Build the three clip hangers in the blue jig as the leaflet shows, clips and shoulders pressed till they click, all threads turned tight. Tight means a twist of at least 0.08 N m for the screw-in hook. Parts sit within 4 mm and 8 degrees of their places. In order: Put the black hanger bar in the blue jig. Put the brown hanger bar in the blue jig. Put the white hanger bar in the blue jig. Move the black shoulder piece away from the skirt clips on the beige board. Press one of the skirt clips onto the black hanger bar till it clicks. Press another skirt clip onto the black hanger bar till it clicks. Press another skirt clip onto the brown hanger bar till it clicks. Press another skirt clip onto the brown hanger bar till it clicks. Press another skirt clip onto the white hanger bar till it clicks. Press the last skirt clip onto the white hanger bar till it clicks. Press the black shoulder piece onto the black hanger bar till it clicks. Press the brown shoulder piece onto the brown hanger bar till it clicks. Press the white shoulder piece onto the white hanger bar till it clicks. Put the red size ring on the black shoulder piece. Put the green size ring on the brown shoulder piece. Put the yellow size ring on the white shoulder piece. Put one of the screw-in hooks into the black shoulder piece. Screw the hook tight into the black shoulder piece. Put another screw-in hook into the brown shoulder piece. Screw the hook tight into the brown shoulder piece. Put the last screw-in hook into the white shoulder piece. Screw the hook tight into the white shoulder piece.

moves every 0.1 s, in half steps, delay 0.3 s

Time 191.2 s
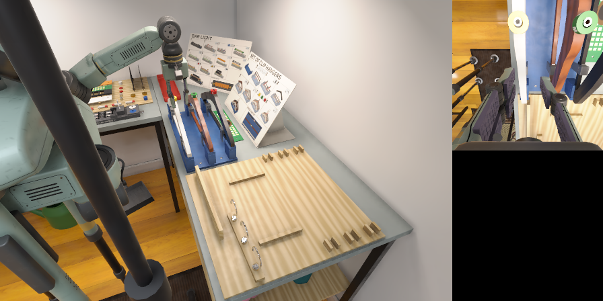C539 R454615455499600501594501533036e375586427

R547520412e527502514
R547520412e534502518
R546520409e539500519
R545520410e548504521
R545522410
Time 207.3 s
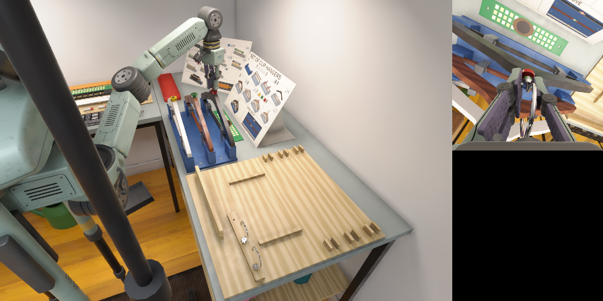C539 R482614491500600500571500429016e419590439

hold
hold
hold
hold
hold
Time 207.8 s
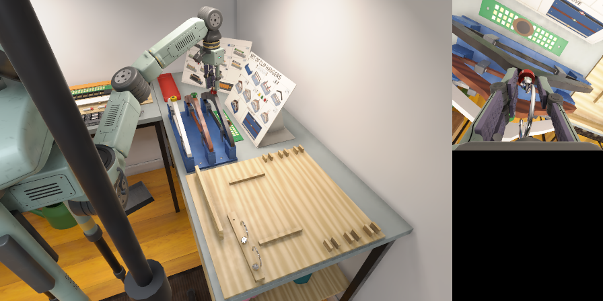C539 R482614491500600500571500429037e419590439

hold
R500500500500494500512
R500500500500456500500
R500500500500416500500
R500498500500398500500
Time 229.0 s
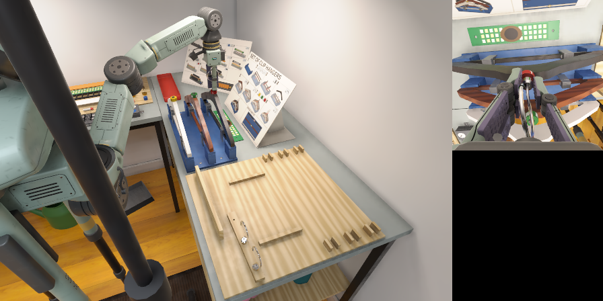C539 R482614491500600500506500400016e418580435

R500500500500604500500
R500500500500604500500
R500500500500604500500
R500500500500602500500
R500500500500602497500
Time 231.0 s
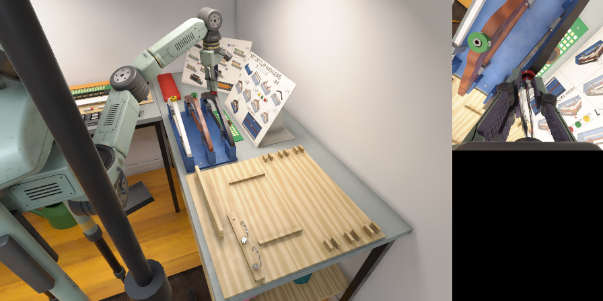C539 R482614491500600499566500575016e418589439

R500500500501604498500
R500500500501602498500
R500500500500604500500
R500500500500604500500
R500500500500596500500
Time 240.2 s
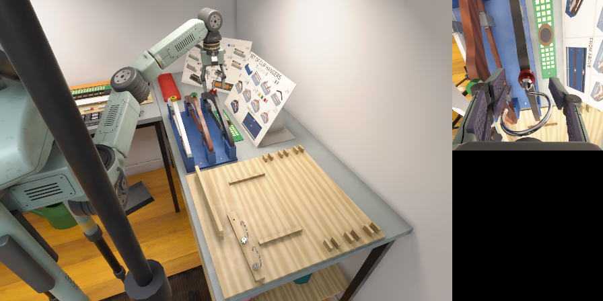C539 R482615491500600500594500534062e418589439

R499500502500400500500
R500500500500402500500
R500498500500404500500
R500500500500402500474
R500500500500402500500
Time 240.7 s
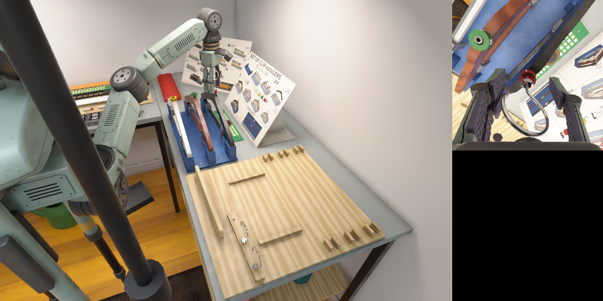C539 R482615491500600500529500596062e418589439

R500500500500410500500
R500500500500446500500
R501500498500482500500
hold
R500500500500500500464
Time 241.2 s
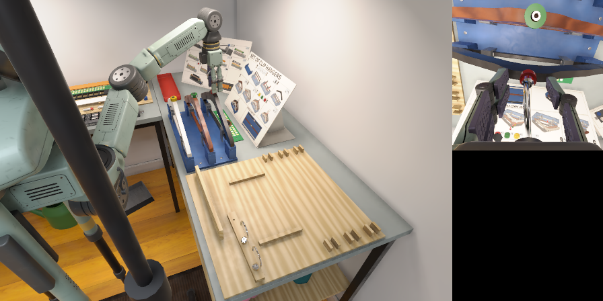C539 R482615491500600500446500584046e418587438

hold
hold
hold
hold
hold
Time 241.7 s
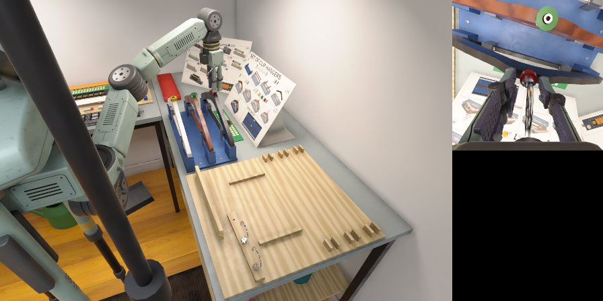C539 R482615491500600500443500582026e418587438

hold
hold
hold
hold
R500500500500508500500
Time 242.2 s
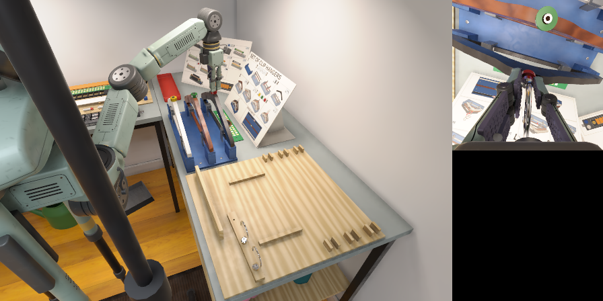C539 R482615491500600500443500582016e418587438

R500500500500538500500
R500500500500570500500
R500500500500584500500
R500500500500586500500
R500500500500588500500
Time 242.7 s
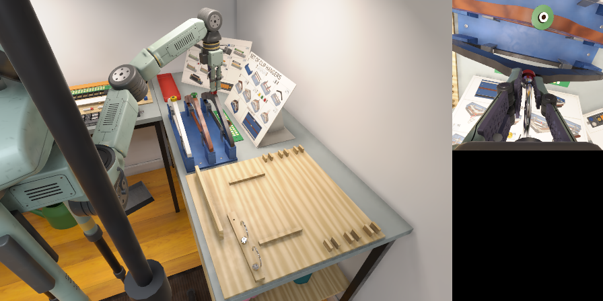C539 R482615491500600500460500592016e418588438

R500500500500590500500
R500500500500588500500
R500500500500586500500
R499500502500588500500
R499500502500582500500
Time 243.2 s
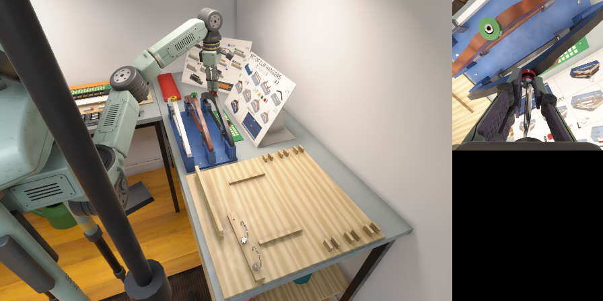C539 R482615491500600500541500591016e418589439

R500500500501552498500
hold
hold
hold
R502500501500510500500
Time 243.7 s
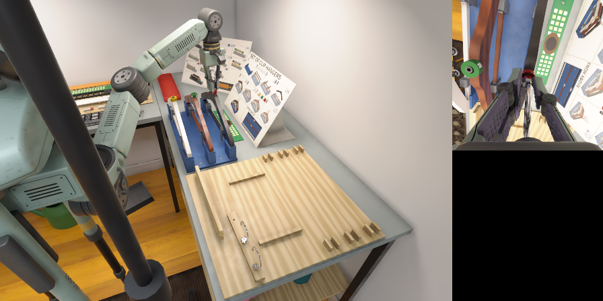C539 R482615491500600500587500549016e418590439

R502500501500520500500
R500500500500524500500
R499500502501524498500
R499500502501522498500
R500500500500520500500
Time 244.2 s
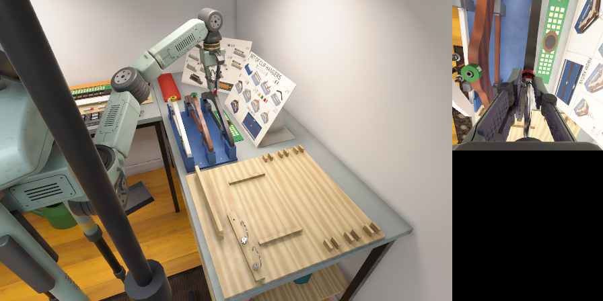C539 R482615491499600500592501539016e419590439

R500500500499514502500
hold
hold
hold
hold
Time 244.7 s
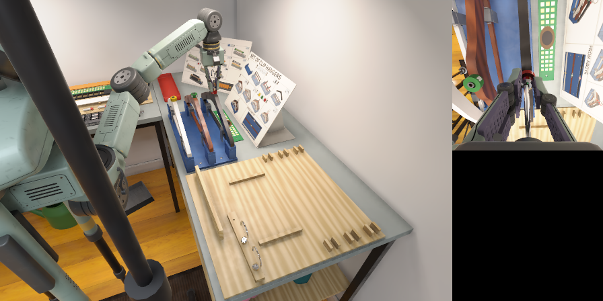C539 R482615491500600500597500525015e419590439

hold
R498498499
hold
hold
hold
R498500499500500500524
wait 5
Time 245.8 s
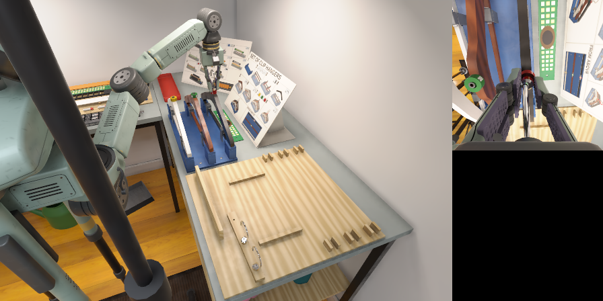C539 R482615491500600500597500526024e418590439

hold
hold
R508494478500492500500
R516490456500486500496
R520488444500490500500e483488496
R521492437
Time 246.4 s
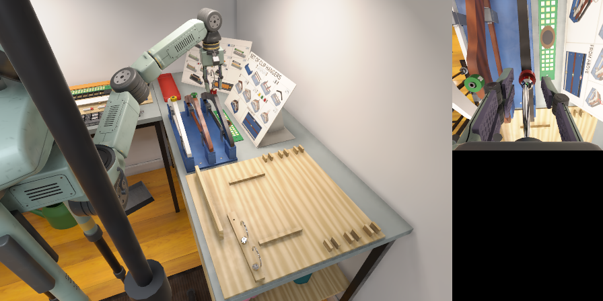C539 R482615491500600500596500526040e417590439

R521500421
R521508406
R518512396
R518514393
R517516395
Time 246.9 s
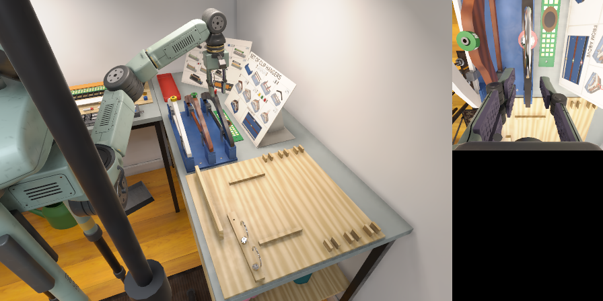C539 R488613472500600500595500532036e411589439

R516518392
R517518395
R517518395
R516518392
R516518392e515486494
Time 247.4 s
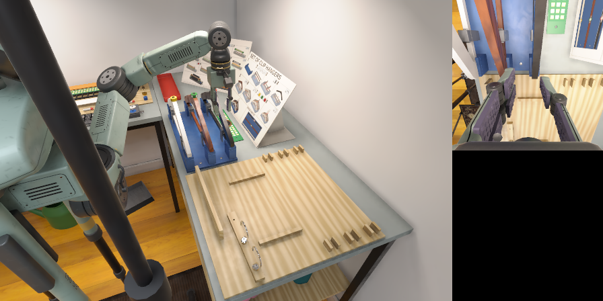C539 R492618443500600501595500532036e408589439

R516518392
R516518392
R517518395
R516520392
R516520392
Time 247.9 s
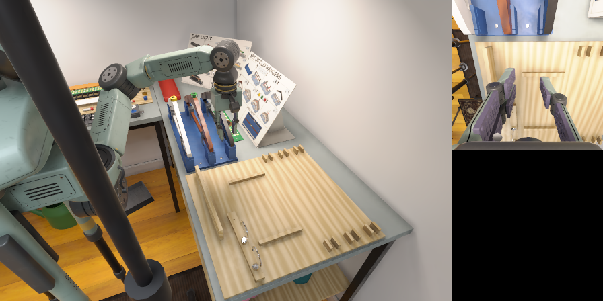C539 R496623414500600501595500532036e413585437

R516520392e568506496
R515518396e573510496
R517520395e583512490
R517522395e588514484
R515524393e588508474
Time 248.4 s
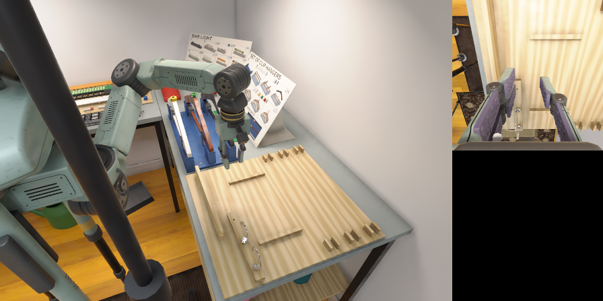C539 R500628385500600500595500532036e430583435

R514524395e594516471
R513524399498498499500e590514465
R512526422e566506466
R508526447e550516477
R504516473
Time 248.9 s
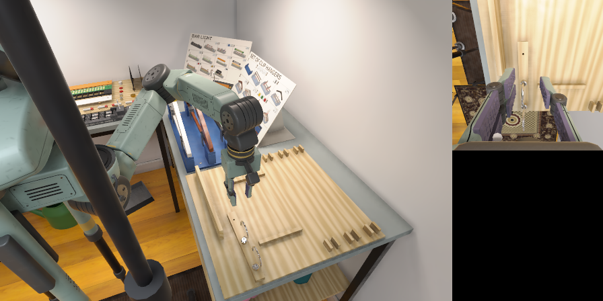C539 R504635356500600500595500532036e455586427

hold
hold
hold
R500500500
hold
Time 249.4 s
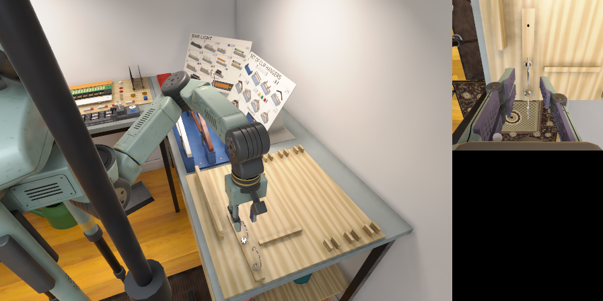C539 R506639346500600500594500533036e462588424

R500510500
R500530500
R500548500
R500556500
R500558500
R500558500
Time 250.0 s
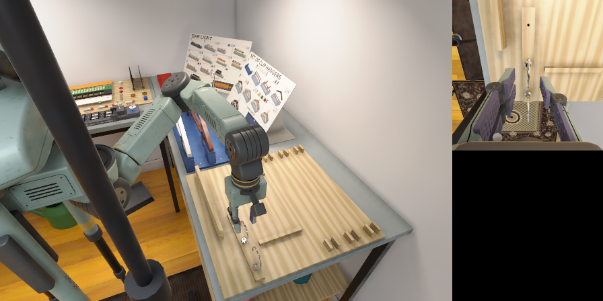C539 R506643346500600500594500533036e462591425

R500556500
R500546500
R499534502
R500518500
hold
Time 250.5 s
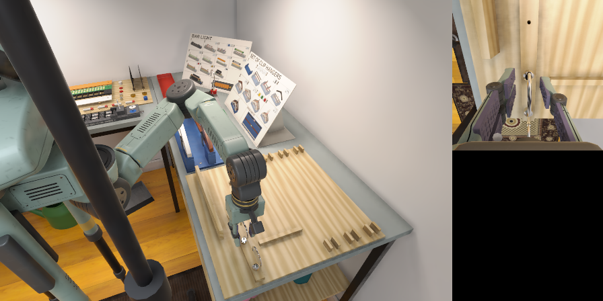C539 R506659346500600500594500533036e464597426

R500500500
R500500500500498500464
hold
R502500501500500500500
hold
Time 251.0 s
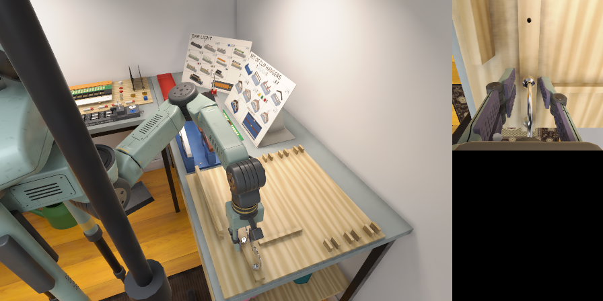C539 R506663346500600500594500533036e464598426

hold
hold
hold
hold
hold
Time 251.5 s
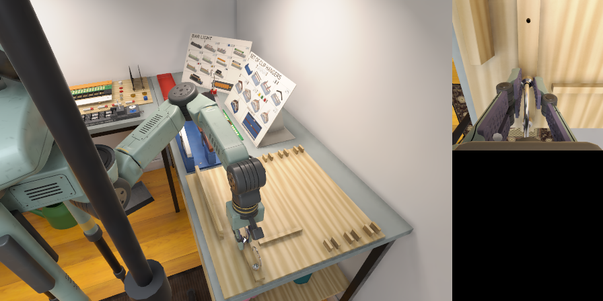C539 R506663346500600500594500533016e464598426

hold
hold
hold
R496476505
R492454516
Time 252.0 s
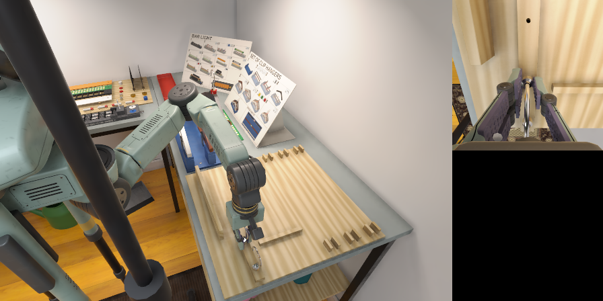C539 R506663346500600500594500533015e464598426

R483446546
R477450572
R475456588
R472460591
R470462590
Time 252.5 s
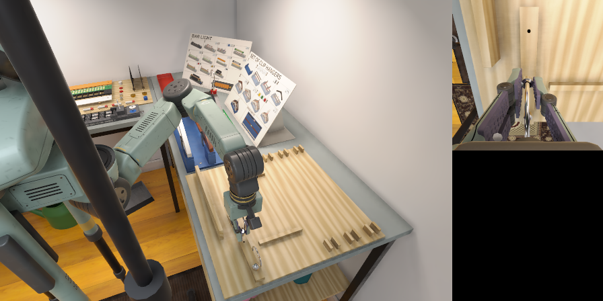C539 R503652355501600499594499533015e454595432

R472464591
R472466591
R471466592e415498513
R472468591e412482503
R472466594e415484500
